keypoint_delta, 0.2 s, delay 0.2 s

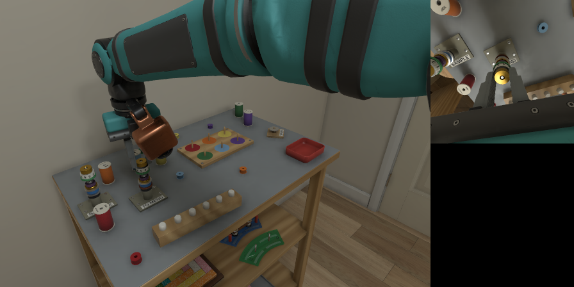R -180 340 530, 0 100 0, 88 0 47, 23. Camera 456, -1 50 87, 100 3 0

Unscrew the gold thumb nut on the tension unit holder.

R500500500489501497510500503
